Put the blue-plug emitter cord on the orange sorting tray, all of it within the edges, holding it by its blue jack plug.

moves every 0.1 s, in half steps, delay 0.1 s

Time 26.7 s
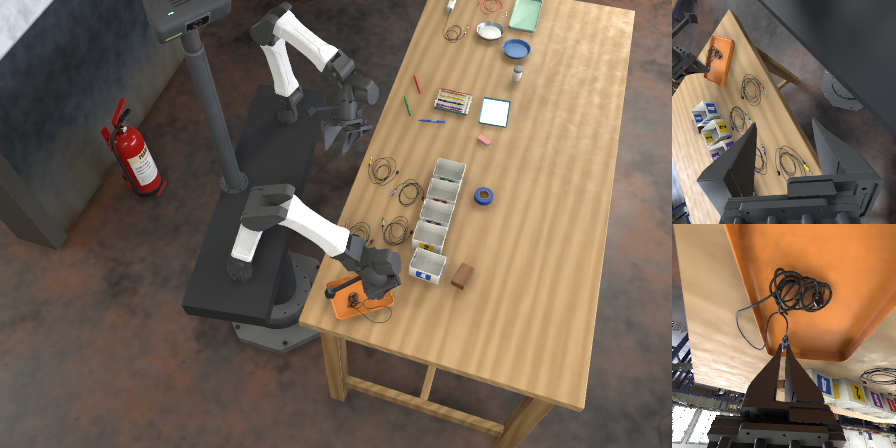C557 R515890437542590508481500598007 L483854539494582443435540564075

hold
R502474514500496500500
R508440530502492497500
R517420542500488493500
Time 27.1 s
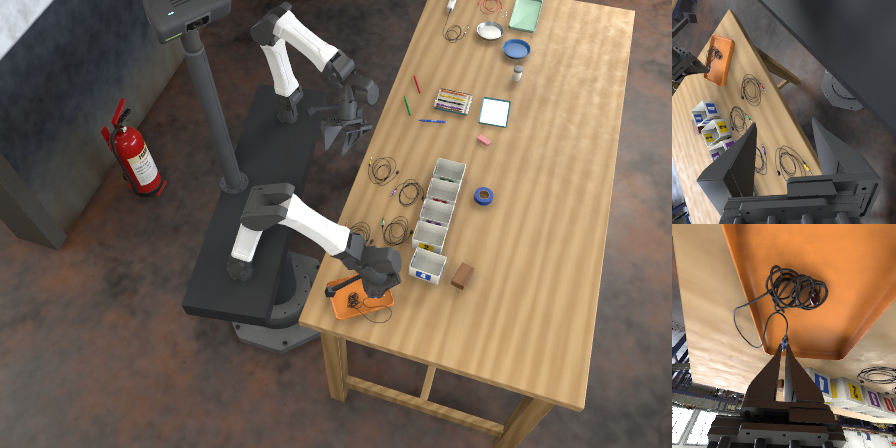C557 R515886440542590510478499597007 L483854539494582443435540564075

R524420546500486490500
R528426557503484490500
R529432562504484491500
R530436565503482492500
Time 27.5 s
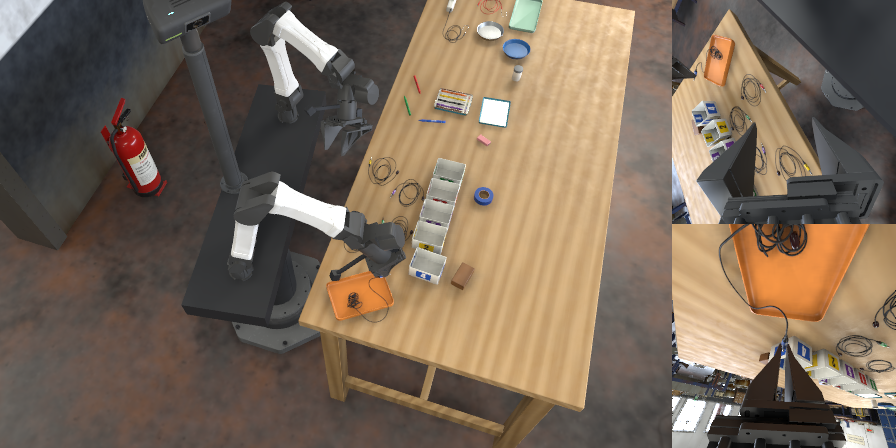C557 R521872450546588516468500595007 L483854539494582443435540564075

R528440564502484494500
R528444561502486494500
R527454556503488495500
R525464552502490497500
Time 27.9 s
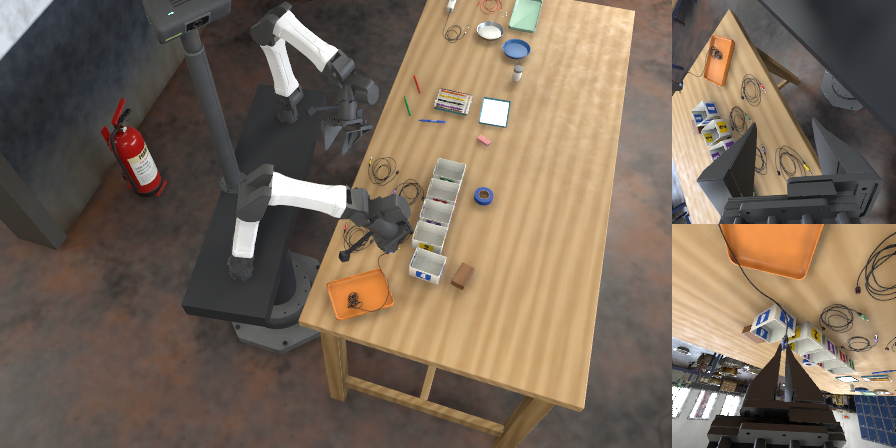C557 R526861462548585521458501591007 L483854539494582443435540564075

R523468551501492498500
R521472549503492500500
R520478541503494500500
R514486525501496498500
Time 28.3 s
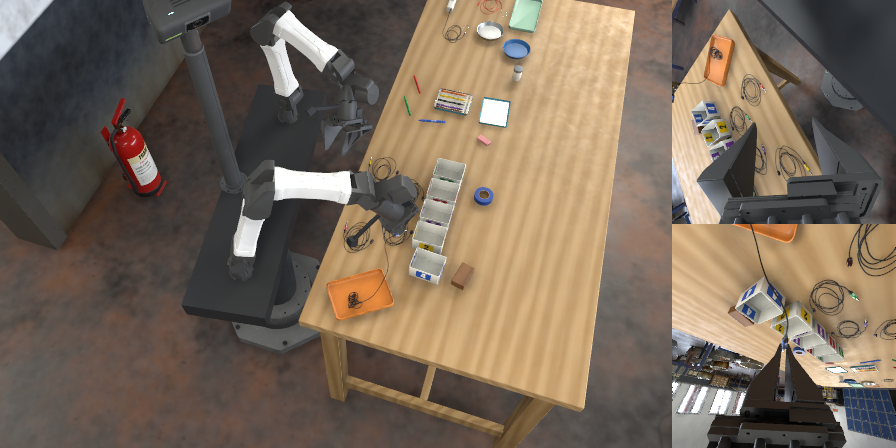C557 R530856470548584525454500589007 L483854539494582443435540564075

hold
hold
hold
hold
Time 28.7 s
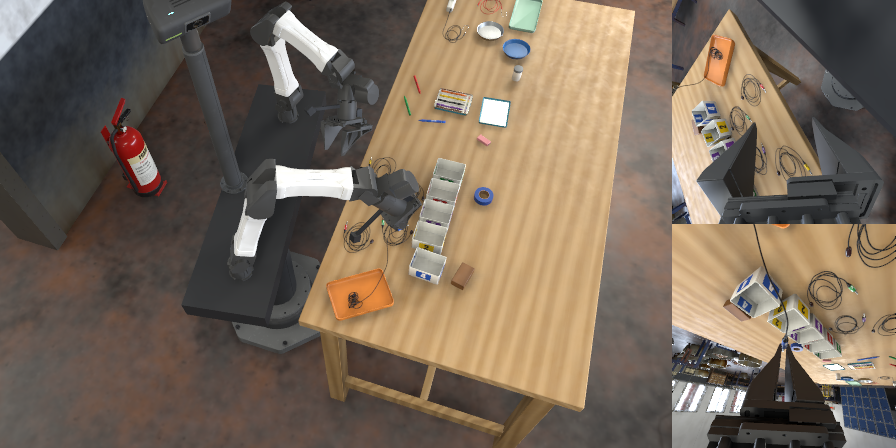C557 R531855472548584526453500588007 L483854539494582443435540564075

R500502503
hold
hold
R468514482499508504500
R438528463498514506500
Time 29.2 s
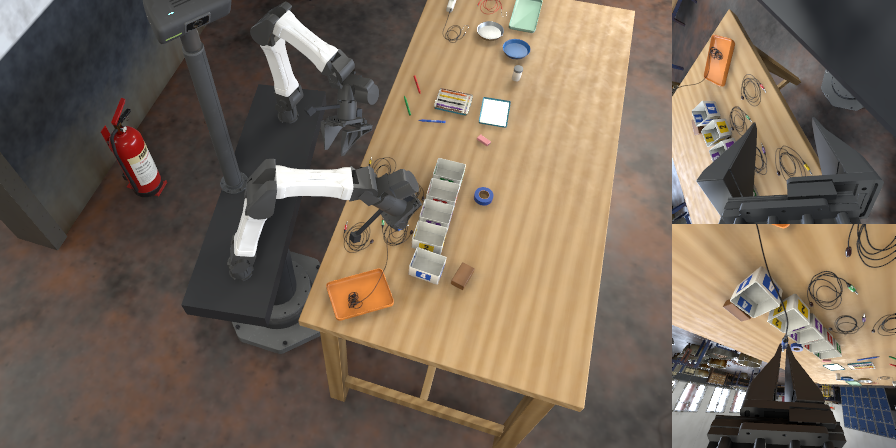C557 R531855471548584525453501588007 L483854539494582443435540564075

R418536454498514506500
R426532452498514503500
R432528454499514502500
R435530461499512502500
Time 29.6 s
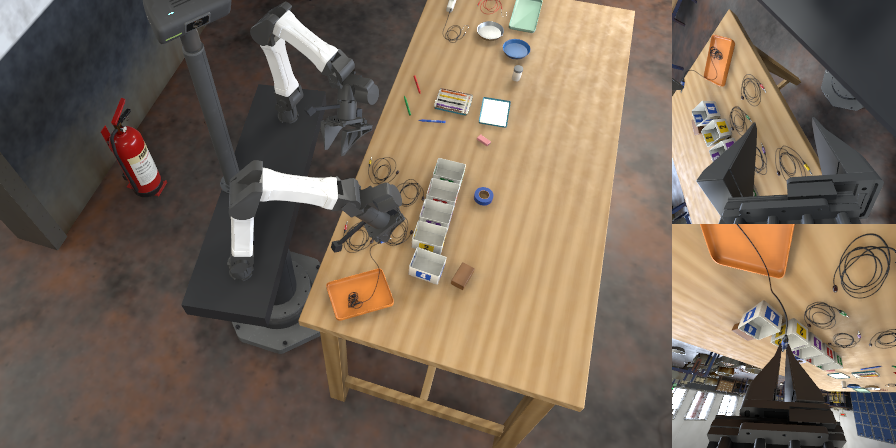C557 R516862463547586520461500592007 L483854539494582443435540564075

R438534466498510503500
R445536473498506503500
R452536478499504504500
R455536480
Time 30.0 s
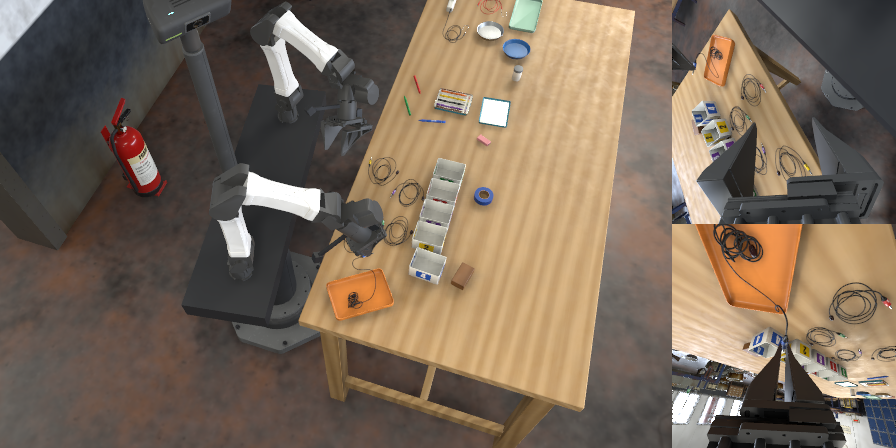C557 R506868457546587517466500594007 L483854539494582443435540564075

R458536483498500503500
R460538487498500503500
R466538488498500503500
R470538491
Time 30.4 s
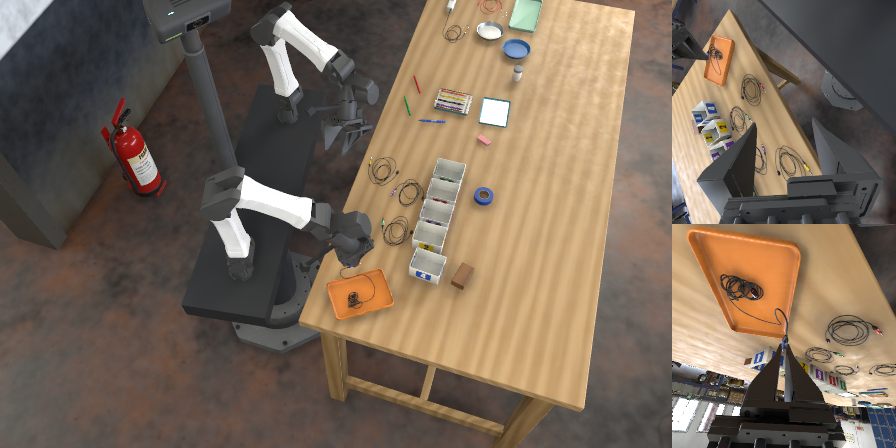C557 R497876454544589515467500594007 L483854539494582443435540564075

R477534491499500502500
R485532490498500503500
R496530492
R500532493500502503500
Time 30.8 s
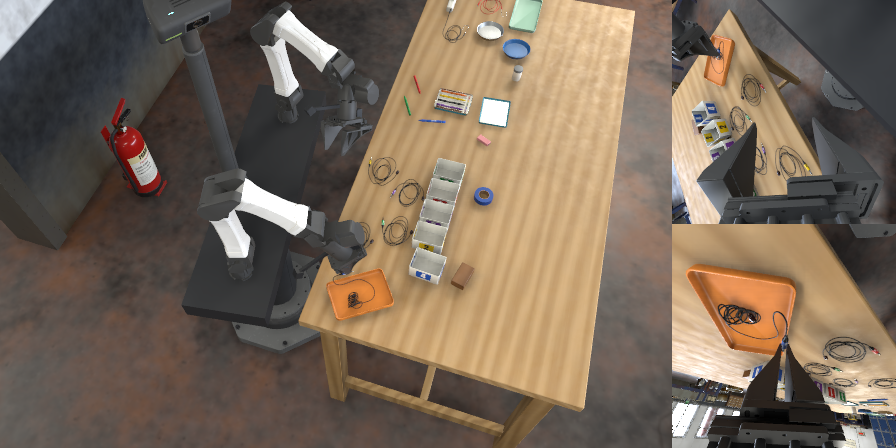C557 R493883452542590514467500595007 L483854539494582443435540564075

R503534492499506504500
R507530490498508503500
R511528491499510502500
R516524492500512500500
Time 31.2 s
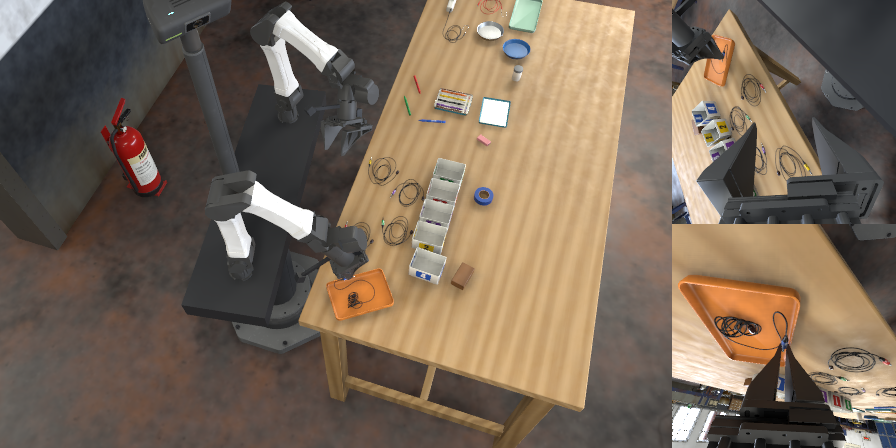C557 R494889451541590512471501596007 L483854539494582443435540564075

R521520491502514501500
R526514491500516500500
R522506493
hold
